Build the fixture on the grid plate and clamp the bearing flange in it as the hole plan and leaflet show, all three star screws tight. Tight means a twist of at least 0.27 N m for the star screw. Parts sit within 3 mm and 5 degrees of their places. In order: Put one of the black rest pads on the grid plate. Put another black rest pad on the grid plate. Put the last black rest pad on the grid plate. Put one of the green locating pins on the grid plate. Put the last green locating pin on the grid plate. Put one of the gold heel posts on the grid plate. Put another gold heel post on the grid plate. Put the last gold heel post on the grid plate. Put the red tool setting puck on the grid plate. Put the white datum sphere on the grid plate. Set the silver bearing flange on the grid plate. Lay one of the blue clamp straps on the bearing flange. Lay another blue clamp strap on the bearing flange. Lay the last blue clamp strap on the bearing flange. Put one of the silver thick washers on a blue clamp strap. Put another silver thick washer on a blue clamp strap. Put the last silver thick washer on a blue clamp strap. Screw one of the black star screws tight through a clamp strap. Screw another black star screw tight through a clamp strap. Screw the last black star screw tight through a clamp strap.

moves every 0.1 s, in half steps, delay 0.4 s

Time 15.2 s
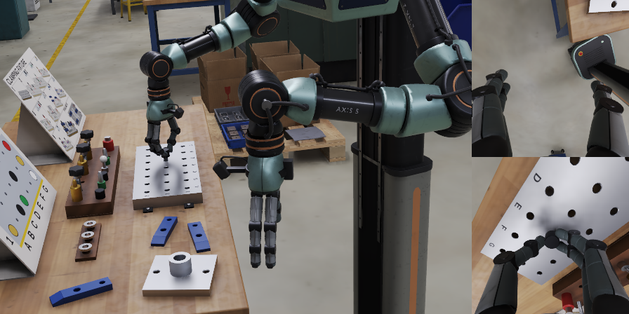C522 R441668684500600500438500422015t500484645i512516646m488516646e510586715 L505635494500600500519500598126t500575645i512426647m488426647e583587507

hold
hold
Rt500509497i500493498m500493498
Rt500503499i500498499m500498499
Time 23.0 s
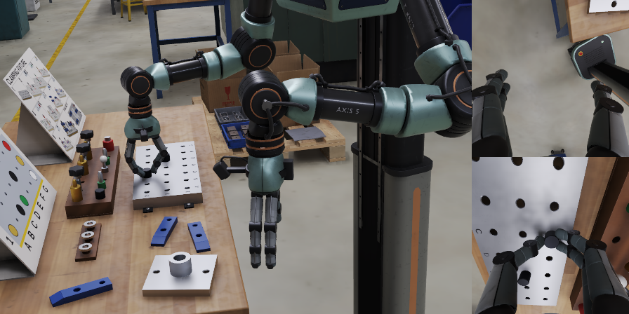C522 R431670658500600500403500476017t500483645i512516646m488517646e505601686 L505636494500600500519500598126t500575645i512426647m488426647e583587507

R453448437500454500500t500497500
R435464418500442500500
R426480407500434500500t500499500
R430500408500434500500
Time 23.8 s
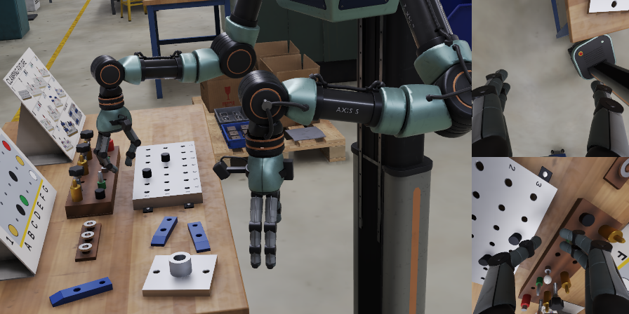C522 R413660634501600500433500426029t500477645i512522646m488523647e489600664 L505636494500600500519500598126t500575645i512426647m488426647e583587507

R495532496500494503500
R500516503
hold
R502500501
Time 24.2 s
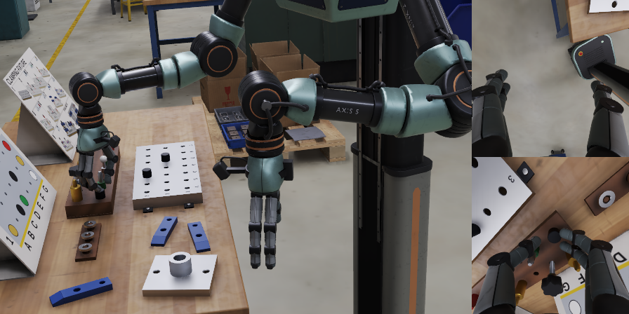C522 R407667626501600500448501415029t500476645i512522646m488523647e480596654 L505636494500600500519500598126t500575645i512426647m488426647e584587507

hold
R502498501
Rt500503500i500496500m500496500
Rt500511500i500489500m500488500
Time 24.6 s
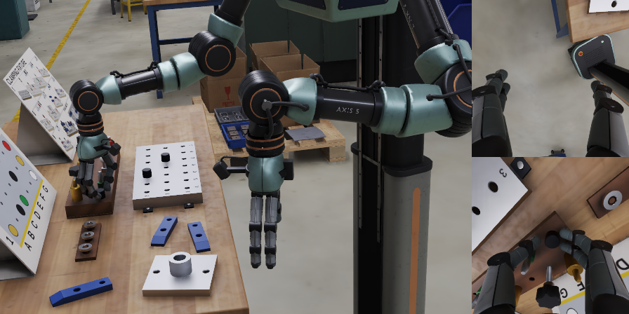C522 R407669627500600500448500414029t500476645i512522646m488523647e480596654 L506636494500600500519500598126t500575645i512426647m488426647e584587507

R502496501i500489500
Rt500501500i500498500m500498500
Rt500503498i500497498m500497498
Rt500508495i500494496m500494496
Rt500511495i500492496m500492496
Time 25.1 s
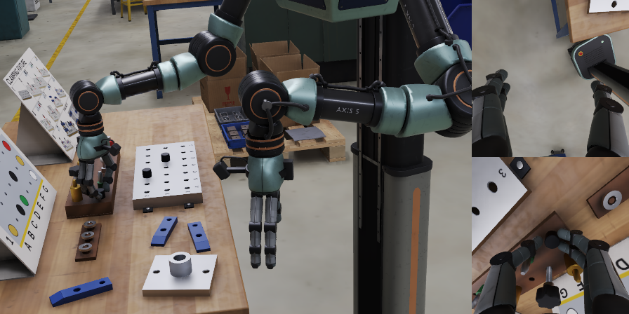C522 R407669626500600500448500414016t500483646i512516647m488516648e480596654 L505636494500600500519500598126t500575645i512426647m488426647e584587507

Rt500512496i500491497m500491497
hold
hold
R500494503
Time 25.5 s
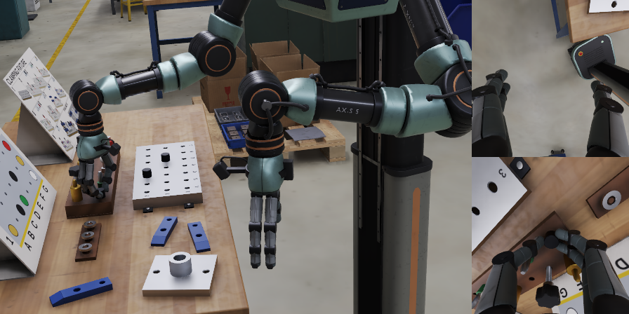C522 R407669626500600500448500414015t500483644i512515646m488516646e480596654 L505636494500600500519500598126t500575645i512426647m488426647e584587507

R500474503t500510496m500490497
R503452502
R515434510
R531432522
R559456542
R585488560
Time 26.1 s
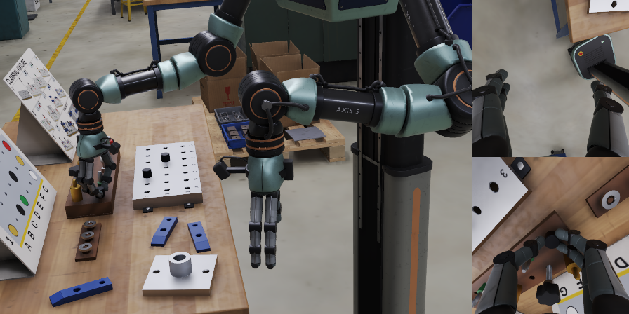C522 R406666626500600500448500414015t500484645i512515646m488516646e481596654 L505636494500600500519500598126t500575645i512426647m488426647e584587507

R600508570
R599512572
R597516570
R594518568
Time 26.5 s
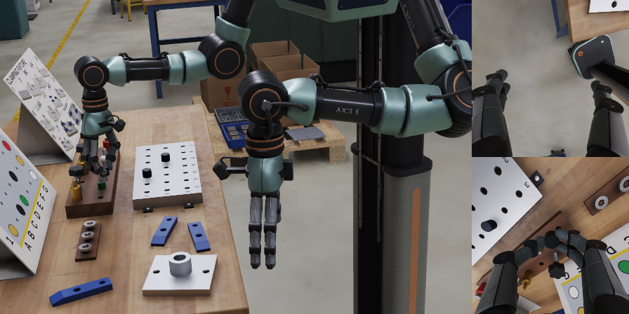C522 R415655632500600500448500414015t500484645i512515646m488516647e492601663 L505636494500600500519500598126t500575645i512426647m488426647e584587507

R590518564
R582518558
R569518548
R556516539
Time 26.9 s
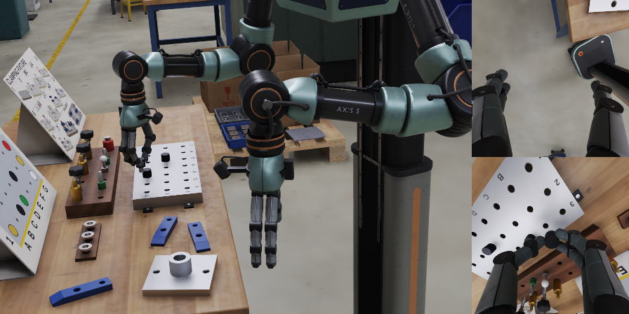C522 R438658648499600500448500414015t500484645i512515646m488516647e510603681 L506635494500600500519500598126t500575645i512426647m488426647e583587507

R542516528
R528514520
hold
R505500504
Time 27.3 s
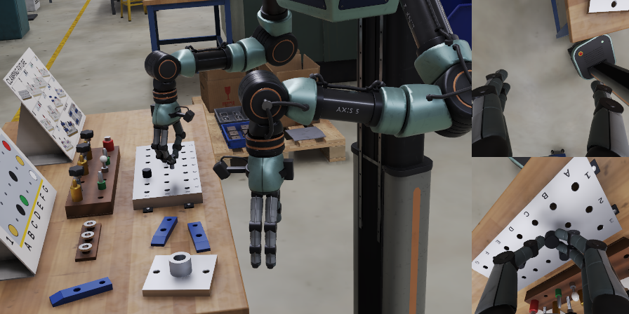C522 R451662658500600500448500414015t500484645i512515646m488516647e523598696 L506635494500600500519500598126t500575645i512426647m488426647e583587507

R502498501
hold
hold
hold
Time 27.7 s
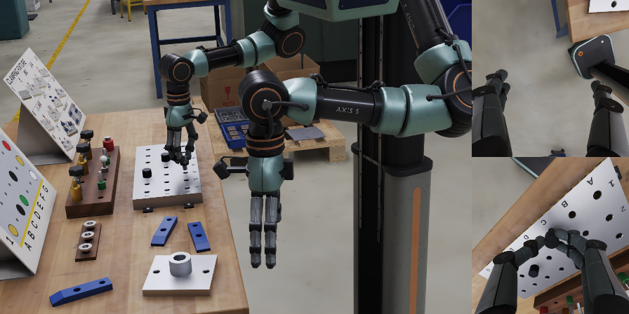C522 R456664661500600500448500414015t500484645i512515646m488516647e525597699 L505636494500600500519500598126t500575645i512426647m488426647e583587507

R502502501
R503506500
R503510500
R502512501
R502516501
R502516501
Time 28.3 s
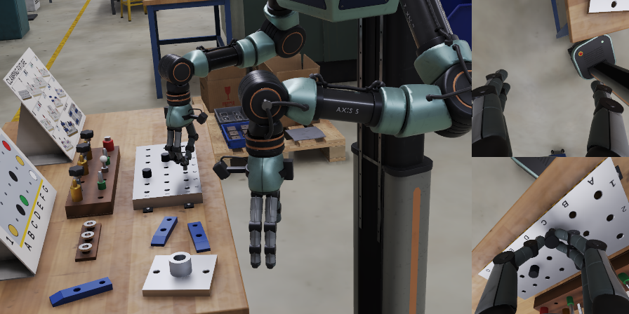C522 R456665661500600500448500414015t500484645i512515646m488516647e525597698 L505636494500600500519500598126t500575645i512426647m488426647e583587507

R502516501
R502514501
R503508502
hold
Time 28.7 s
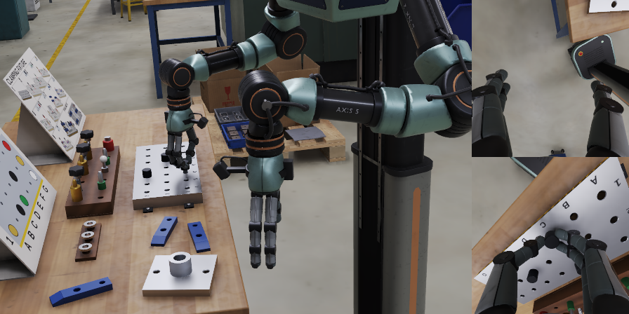C522 R456669661500600500448500414015t500484645i512515646m488516647e526598697 L505636494500600500519500598126t500575645i512426647m488426647e583587507

hold
Rt500508497i500494498m500493497
R502500501t500503499i500498499m500497499
Rt500499500i500501500m500501500
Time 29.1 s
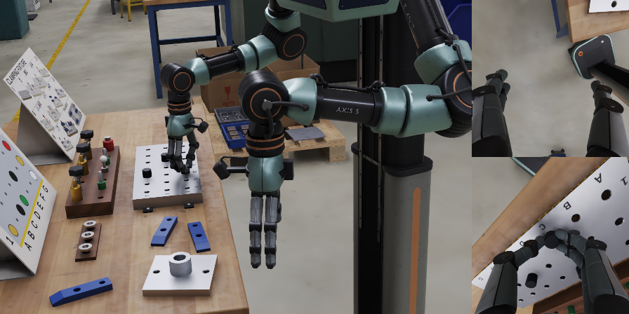C522 R456670661500600500448500414015t500484645i512516646m488516646e526598696 L506636494500600500519500598126t500575645i512426647m488426647e583587507

R502494501t500498500i500502500m500502500
R500478500500498500500t500497500i500503500m500503500
R491458498500490500500t500496500i500504500m500504500
R461452484500468500500
R429458474500444500500t500497500i500503500m500504500
R406470463498428499500i500502500
R402480460500422500500t500498500i500502500
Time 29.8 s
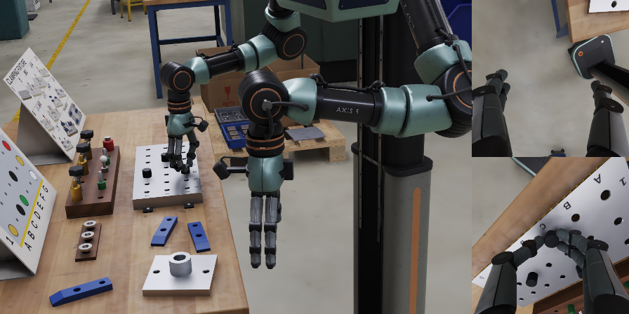C522 R456668661500600500449500414020t500481645i512518646m488518647e525598697 L505636494500600500519500598126t500575645i512426647m488426647e583587507

R400484458500418500500
R402488460500418500500
R402492462500418500500
R403498461499420502500
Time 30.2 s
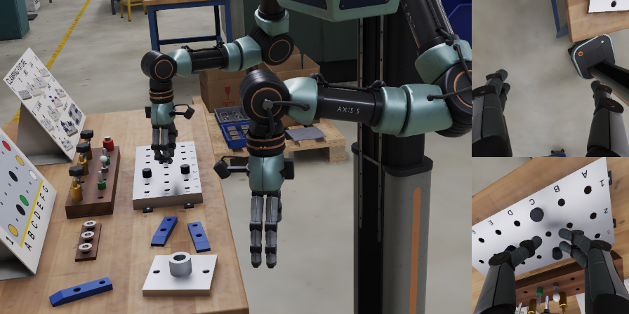C522 R438660654500600500496500400028t500477645i512521646m488523647e510601687 L505635494500600500519500598126t500575645i512426647m488426647e583587507

R409506463499424502500
R423516469500434503500
R446532477500454503500
R476544491499478502500
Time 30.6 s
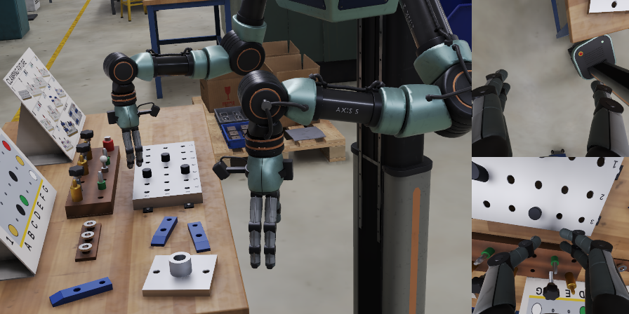C522 R419659646501600500546500411029t500476645i512522646m488523647e491600673 L505636494500600500519500598126t500575645i512426647m488426647e583587507

R496544499
R502532504
R500516503502500501500
hold
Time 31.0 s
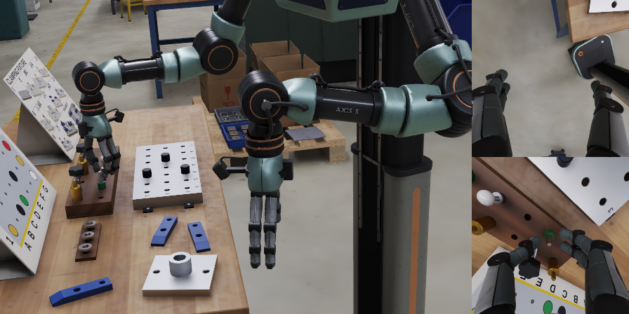C522 R405664640501600500577500436029t500476645i512522646m488523647e479596664 L505636494500600500519500598126t500575645i512426647m488426647e584587507

hold
hold
hold
hold
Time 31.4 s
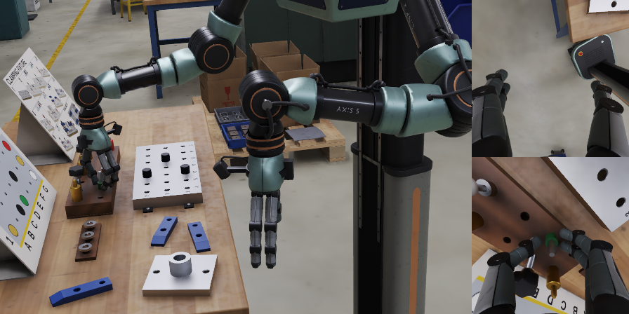C522 R404670640501600500578500438029t500476645i512522646m488523647e478595663 L506635494500600500519500598126t500575645i512426647m488426647e584587507

R505498504
hold
hold
hold
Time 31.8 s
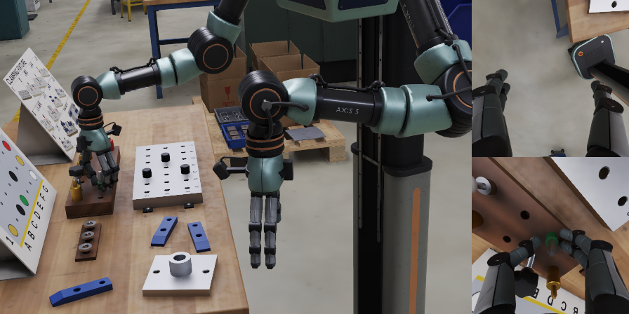C522 R404670640500600500578500438029t500476645i512522646m488523647e479596663 L505636494500600500519500598126t500575645i512426647m488426647e584587507

R500498500t500504500i500496500m500495500
R500498500
R500498500i500496500m500495500
Rt500504501i500496501m500495500
Rt500504501i500496501m500495500
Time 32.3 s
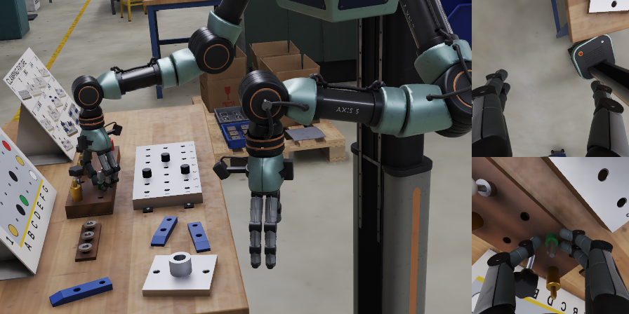C522 R404670640500600500578500438028t500477645i512522646m488522647e479596663 L505636494500600500519500598126t500575645i512426647m488426647e584587507

Rt500504500i500495500m500495500
Rt500505500i500494500m500495500
Rt500506500i500494500m500494500
Rt500501499i500499499m500499499
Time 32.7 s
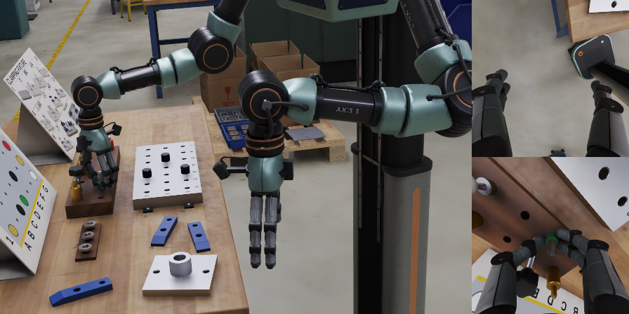C522 R404670640500600500578500438017t500482646i512517647m488516647e479596663 L505636494500600500519500598126t500575645i512426647m488426647e584587507

R502496501t500505498i500496498m500496498
R502478501t500510495i500492496m500492496
R503454502t500514494i500490496m500490496
R512434510499498502500
R529428521i500490496m500490496
R560454540500496500500i500489496
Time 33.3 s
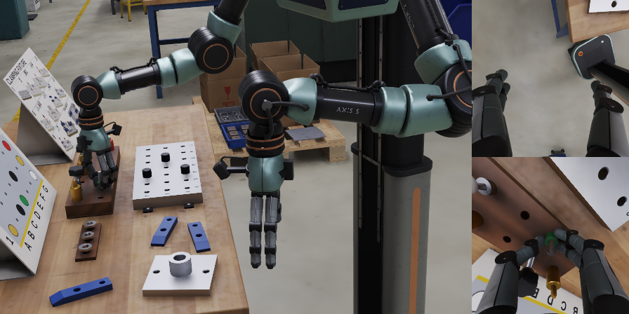C522 R404668640501600500578500438012t500485646i512514647m488513647e479596663 L505636494500600500519500598126t500575645i512426647m488426647e584587507

R585488557501494498500
R598508566500492497500
R600514567498492499500
R596516566500494500500
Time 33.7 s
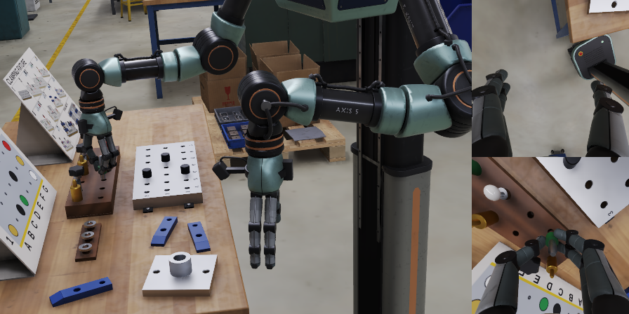C522 R408656643499600500579501438010t500486645i512513647m488512646e486599671 L505636494500600500519500598126t500575645i512426647m488426647e584587507

R597518567500494500500
R589516561498494499500
R584518555498494499500
R569518545500494500500
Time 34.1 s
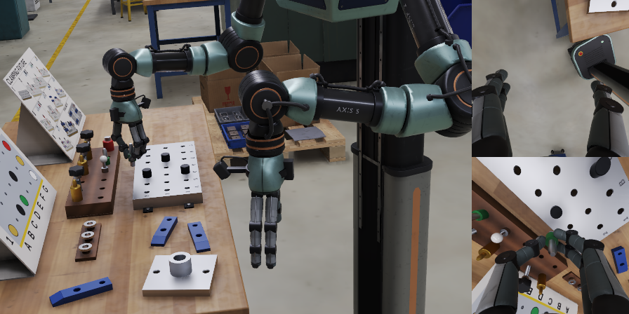C522 R428658656500600500582500443010t500486645i512513646m488512646e504600690 L506635494500600500519500598126t500575645i512426647m488426647e583587507

R555516537
R538514526501496498500
R526512518
R512508510
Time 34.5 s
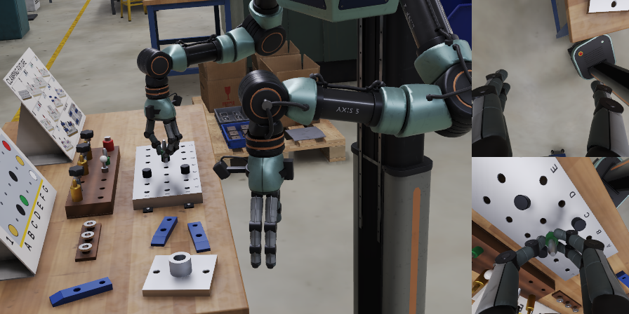C522 R448663669500600500585500447010t500486645i512513647m488512646e517592707 L506635494500600500519500598126t500575645i512426647m488426647e583587507

hold
hold
hold
hold
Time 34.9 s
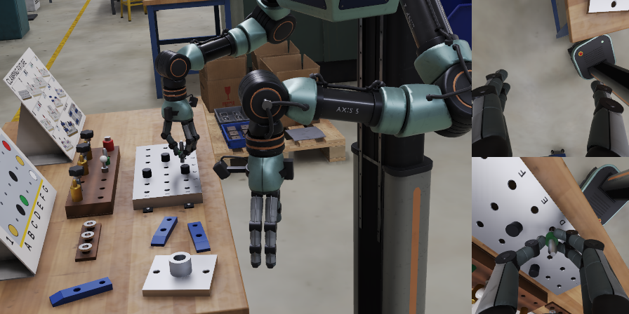C522 R453665673500600500586500448010t500486645i512513647m488512646e520589712 L505635494500600500519500598126t500575645i512426647m488426647e583587507

R503498500
R501498498
hold
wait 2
R504500501
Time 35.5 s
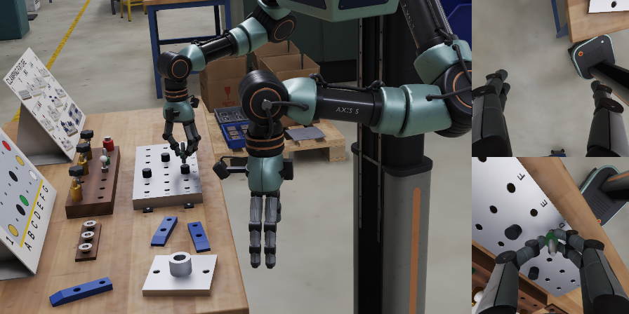C522 R454666673500600501586500448010t500486645i512513647m488512646e520589712 L505635494500600500519500598126t500575645i512426647m488426647e583587507

R504502501
R504508501
R502512501
R502516501
R502516501
R502516501
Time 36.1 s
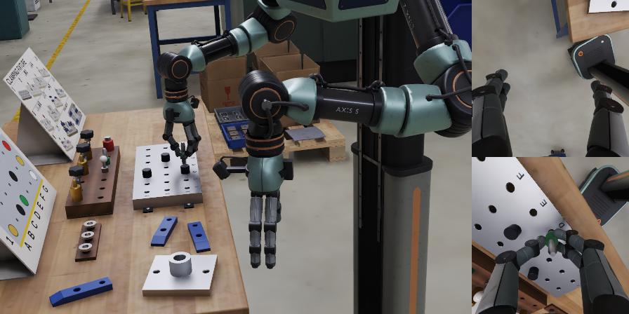C522 R454666673500600501586500448010t500486645i512513647m488512646e521590711 L505635494500600500519500598126t500575645i512426647m488426647e583587507

R502514501
R502508501
hold
hold
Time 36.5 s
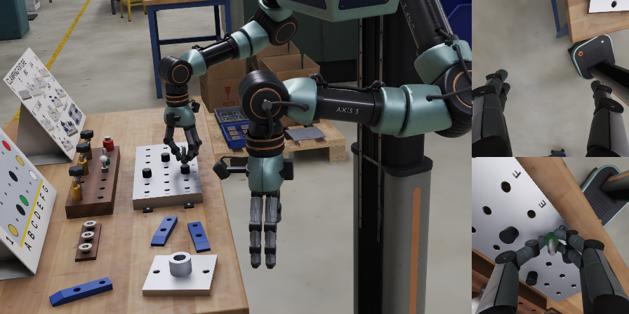C522 R454670673500600501586500448010t500486645i512513647m488512646e522591709 L505636494500600500519500598126t500575645i512426647m488426647e583587507

Rt500506498i500495498m500495499
Rt500501500i500499500m500499500
R502498501t500498500i500502500m500502500
R503494502t500497500i500503500m500503500
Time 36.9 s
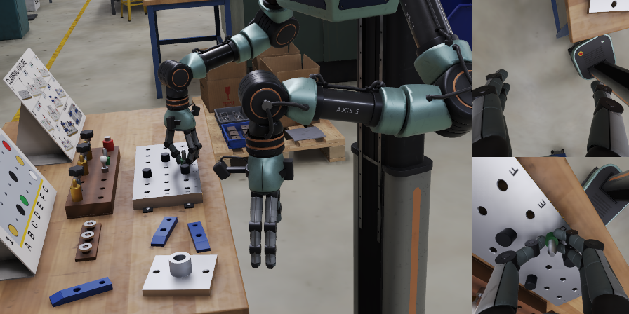C522 R454671673500600501586500448010t500486645i512513646m488512646e522592708 L506636494500600500519500598126t500575645i512426647m488426647e583587507

R502472501t500496500i500504500m500504500
R499446502t500494500i500507500m500507500
R486418504m500506500
R469406506497502500500i500504500
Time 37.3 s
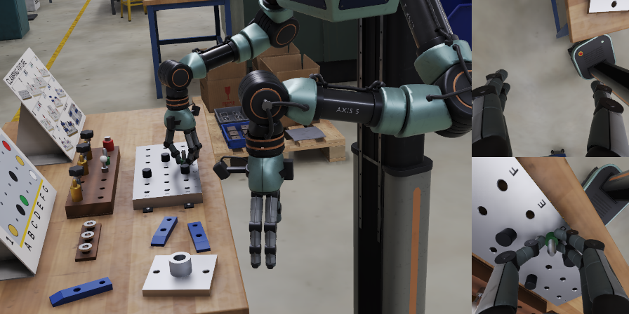C522 R454671673500600501586500448013t500484646i512515647m488514646e522591708 L506636494500600500519500598126t500575645i512426647m488426647e583587507

R430422511498506499500
R395454516500508500500
R373478518500508500500
R373492518500508500500
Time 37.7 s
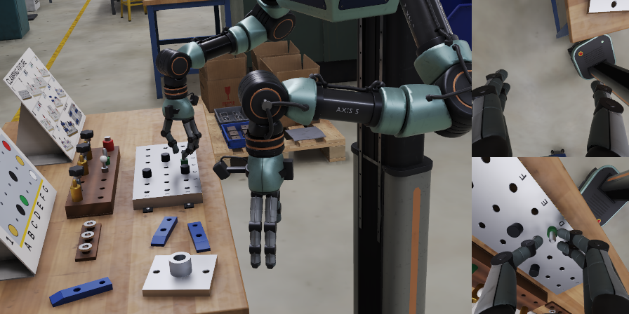C522 R451656674500600500585500448026t500478646i512521647m488520647e515584718 L506635494500600500519500598126t500575645i512426647m488426647e583587507

R377506517500510500500
R375516518502510501500
R389534517502508501500
R405550513500506503500
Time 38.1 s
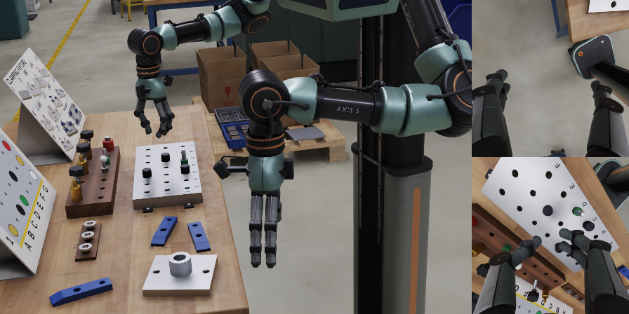C522 R430650677500600500583500444027t500477646i512522647m488521647e498586712 L505635494500600500519500598126t500575645i512426647m488426647e583587507

R447564509
R482568503
R500560503
R504542501
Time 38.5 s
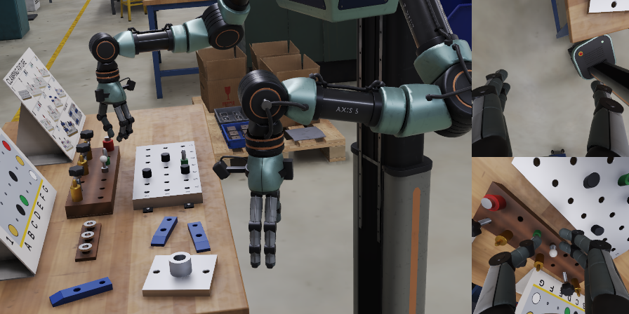C522 R402657680501600499578499438027t500477646i512522647m488521647e480589695 L505635494500600500519500598126t500575645i512426647m488426647e583587507

R504522501
hold
hold
hold
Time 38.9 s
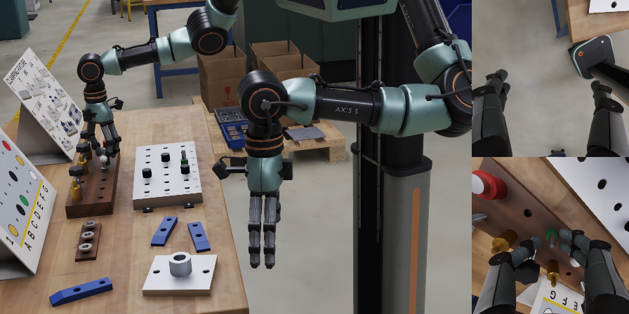C522 R400668681501600500578499438027t500477646i512522647m488521647e476589688 L505635494500600500519500598126t500575645i512426647m488426647e584587507

R500498500t500504500i500495500m500496500
Rt500505500m500495500
R500498500t500505500i500495500m500495500
Rt500505500i500494500m500495500
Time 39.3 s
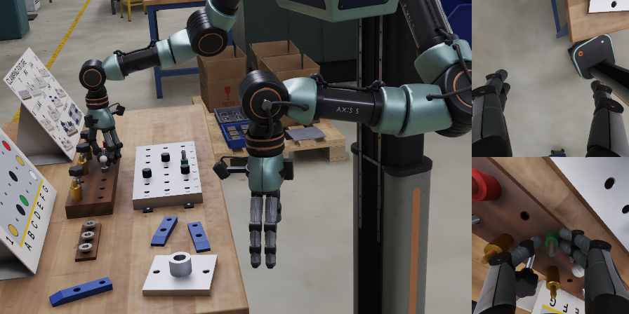C522 R400670681500600500578500438027t500477646i512522647m488521647e476590688 L505636494500600500519500598126t500575645i512426647m488426647e583587507

Rt500505500i500494500m500495500
Rt500505500i500494500m500495500
Rt500501500i500499500m500495500
Rt500503498i500496498m500498499
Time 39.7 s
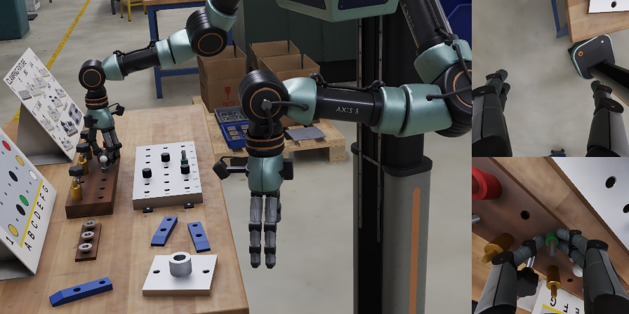C522 R399670681500600500578500438018t500482645i512517647m488517647e476590687 L505635494500600500519500598126t500575645i512426647m488426647e583587507

Rt500508496i500492496m500495497
R502496501t500511496i500491497m500494497
R502478501t500510496i500492497
R504456501
R512436497
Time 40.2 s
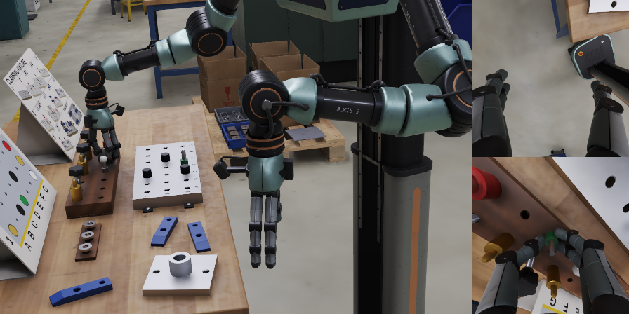C522 R399670681500600500578500438012t500484646i512514647m488513647e476590687 L506636494500600500519500598126t500575645i512426647m488426647e583587507

R526430493500498500500
R559456481500492500500i500491497m500494498
R588494470498488499500t500510496i500490496m500493497
R596520467500488497500t500511495i500489496m500492497
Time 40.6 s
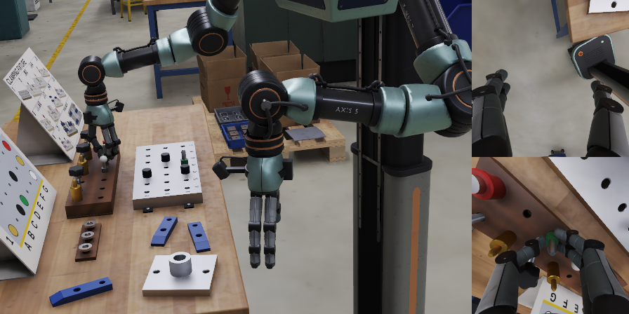C522 R400664681500600500578500438010t500486645i512514647m488513646e478589691 L505636494500600500519500598126t500575645i512426647m488426647e584587507

R587526468498490499500t500512495
R572526473500492500500
R555522483500494500500
R538522487498494499500
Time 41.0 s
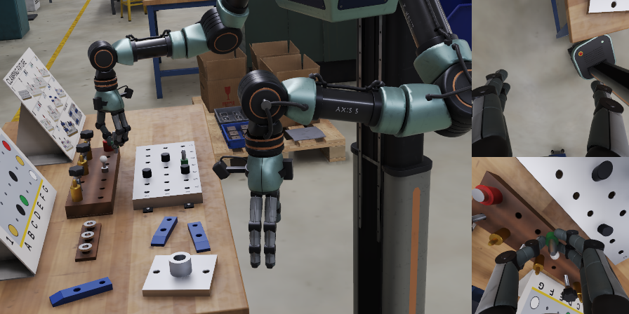C522 R415659675500600500582500443010t500486645i512514647m488512646e491592699 L506635494500600500519500598126t500575645i512426647m488426647e584587507

R526520493
R512510497
hold
hold
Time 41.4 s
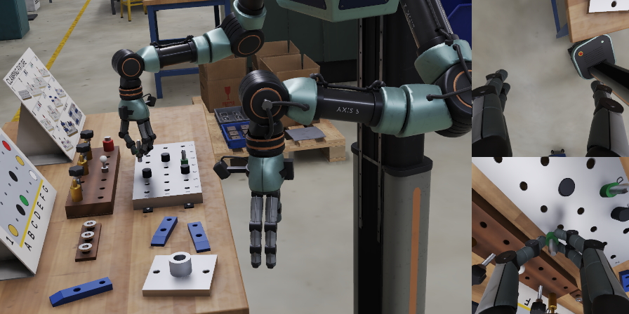C522 R427664671500600500585500448010t500486645i512514647m488512646e501595699 L506636494500600500519500598126t500575645i512426647m488426647e583587507

hold
hold
R500502500
R500506500
R501512498
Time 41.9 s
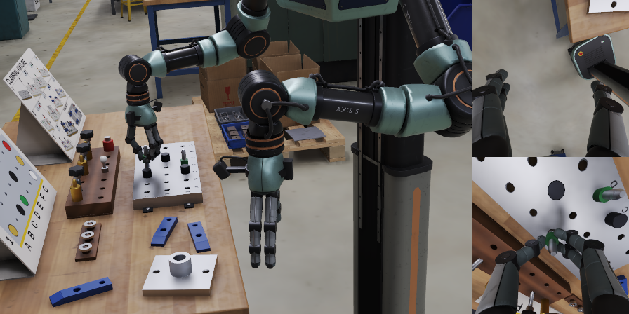C522 R429666670500600500585500448010t500486645i512514647m488512646e502596699 L505635494500600500519500598126t500575645i512426647m488426647e583587507

R503516500
R503518502
R502516501
R502512501
R502506501i500488495
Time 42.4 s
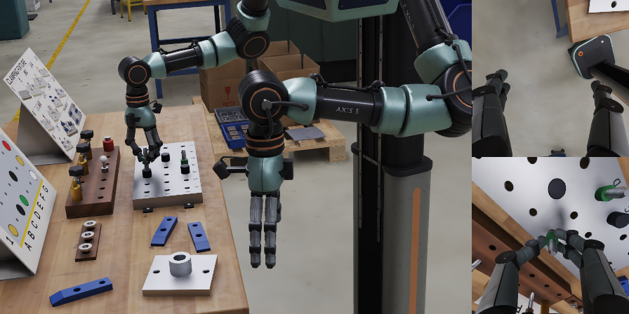C522 R429668670500600500585499448010t500486645i512514647m488512646e502596697 L505635494500600500519500598126t500575645i512426647m488426647e583587507

hold
hold
Rt500506498i500494498m500496499
Rt500501500i500500501m500500501
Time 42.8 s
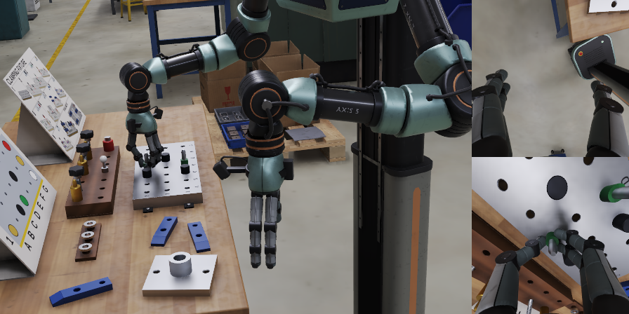C522 R429671670500600500585500448010t500486645i512514647m488512646e502597696 L505636494500600500519500598126t500575645i512426647m488426647e583587507

R502498501t500499500i500502500m500502500
R502494501t500497500i500503500m500503500
R502474501t500496499i500504499m500504499
R497446500t500492500i500508500m500509500
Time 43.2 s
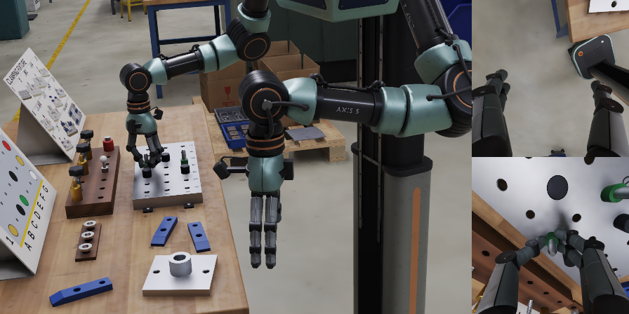C522 R429671670500600500585500448011t500486645i512514647m488513646e502597696 L506636494500600500519500598126t500575645i512426647m488426647e583587507

R481422498i500507500
R460410496500502500500i500505500
R424422493500508500500t500497500
R393444489500510500500
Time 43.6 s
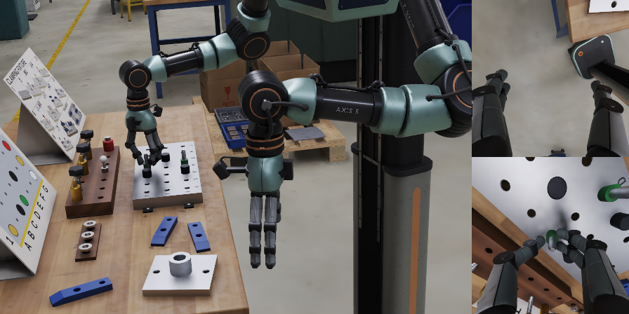C522 R428664670500600500586500448023t500480645i512520647m488519646e502596698 L505636494500600500519500598126t500575645i512426647m488426647e583587507

R378470487501512498500
R378488487500512500500
R396510489500510500500
R412528491502508501500
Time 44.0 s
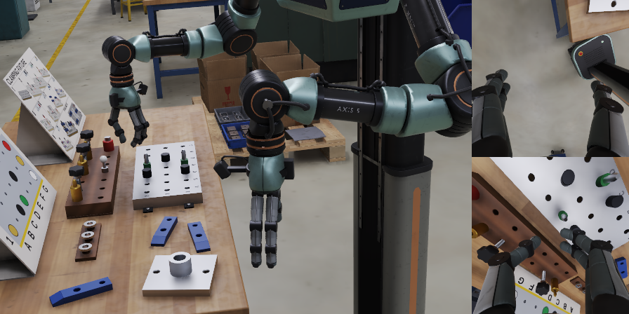C522 R414651669500600500583500444031t500476645i512524647m488523647e488593695 L506635494500600500519500598126t500575645i512426647m488426647e583587507

R445548495
R474562497500502503500
R497564500
R503550502
